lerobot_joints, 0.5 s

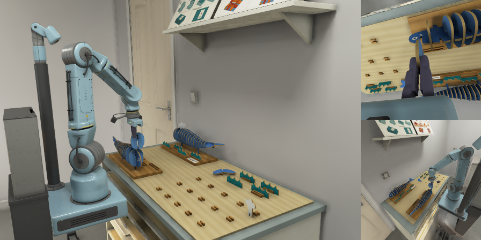R joints 37 -5 62 134 -10 56 7, 315 136 1021, 0 -1 -100, 0 100 -1, 4. Torso joints 483. Base. Camera -175 -1197 1362, 48 85 -19, 87 -50 -2
{"j1.pos": 37.0, "j2.pos": -5.1, "j3.pos": 61.9, "j4.pos": 134.3, "j5.pos": -9.6, "j6.pos": 56.3, "j7.pos": 6.5, "grip.pos": 5, "t1.pos": 482.8, "forward.pos": 0.0, "left.pos": 0.0, "turn_left.pos": 0.0}

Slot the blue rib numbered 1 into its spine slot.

{"j1.pos": 37.0, "j2.pos": -2.5, "j3.pos": 63.5, "j4.pos": 136.3, "j5.pos": -10.6, "j6.pos": 52.0, "j7.pos": 11.2, "grip.pos": 0, "t1.pos": 482.8, "forward.pos": 0.0, "left.pos": 0.2, "turn_left.pos": 0.0}
